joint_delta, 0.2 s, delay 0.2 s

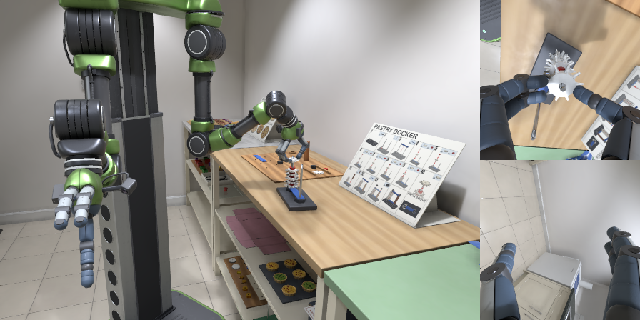R joints 35 9 121 0 -106 -1, 533 -537 227, 74 -50 -45, 37 -25 89, 126, tips 0 -75 146, 12 74 147, -12 74 147. L joints 12 -9 134 -36 -95 -138, 392 362 143, 4 8 -100, 38 92 9, 32, tips 0 26 130, 12 -23 131, -12 -24 130. Torso joints 676. Base. Camera 976 -742 482, -58 77 -26, 80 61 1

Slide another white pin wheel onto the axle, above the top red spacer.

Ri500500500m500500500 L527507479540495491485t500497499i500502500m500504499 B500500500
